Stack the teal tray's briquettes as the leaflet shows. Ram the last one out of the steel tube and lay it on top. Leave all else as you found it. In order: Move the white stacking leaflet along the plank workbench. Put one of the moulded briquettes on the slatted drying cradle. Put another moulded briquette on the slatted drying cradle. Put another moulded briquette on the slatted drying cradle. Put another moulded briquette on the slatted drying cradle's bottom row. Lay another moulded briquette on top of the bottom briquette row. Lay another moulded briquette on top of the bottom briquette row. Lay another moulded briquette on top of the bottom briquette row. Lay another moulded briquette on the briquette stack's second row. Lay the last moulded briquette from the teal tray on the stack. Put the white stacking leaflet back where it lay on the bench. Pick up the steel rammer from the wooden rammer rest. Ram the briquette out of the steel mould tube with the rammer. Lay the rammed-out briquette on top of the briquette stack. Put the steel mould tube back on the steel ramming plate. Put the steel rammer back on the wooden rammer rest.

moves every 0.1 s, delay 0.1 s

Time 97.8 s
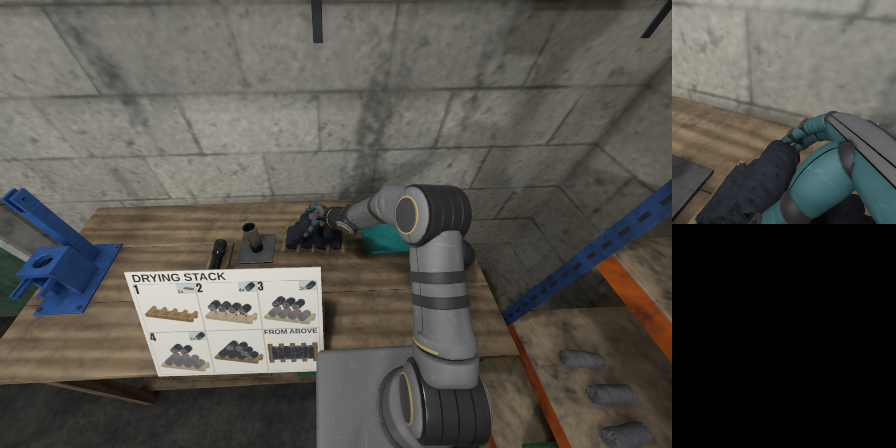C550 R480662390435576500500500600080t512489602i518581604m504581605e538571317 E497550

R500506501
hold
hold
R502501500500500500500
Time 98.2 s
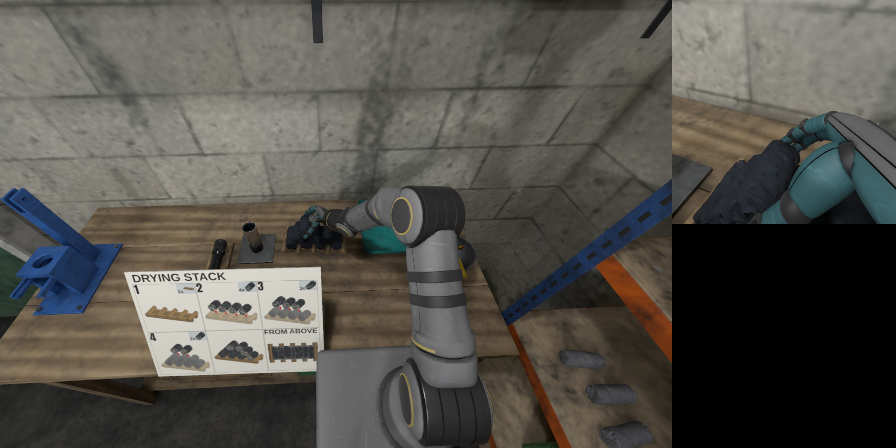C550 R480663391435576500501500600080t512489602i518581605m504581605e537572318 E497550

hold
hold
hold
Rt499505501i499492501m500492500
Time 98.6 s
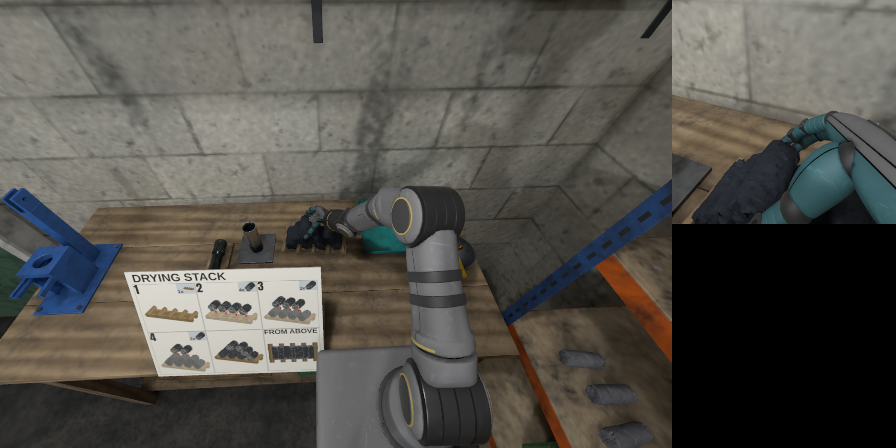C550 R480664391435576500500500600080t512489602i518581605m504581605e537572318 E497550

R500501500t499500500i500499500m500499500
Rt500499499i500501500m500501500
R501499500t500498499i500501500m500501500
R502489501500500498500t500498498i500502500m500502500
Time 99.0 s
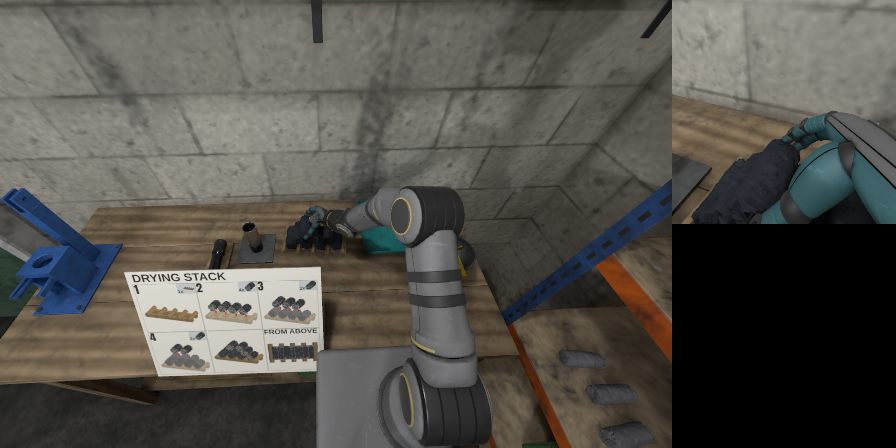C550 R480664391435576500501500600081t513487602i519583604m504583605e537572318 E497550

R506477502500500496500t500497498i500502500m500502500
R514469505499501491500t500492496i500510498m500513497
R524469509499502485500t500492496i499513495m500513496
R539477515499503481500m499511496
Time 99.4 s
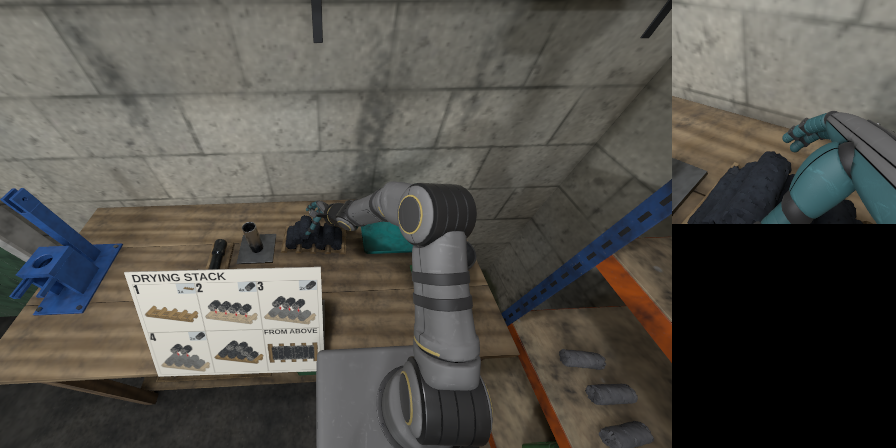C550 R484656392441581500501501600081t513480598i519592603m504592603e541567314 E497550

R550488520499504479500t500499499i499505497
R559499523498503479500t502502501
R561506524498503480500t501503502
R562510524498503480500t501503502
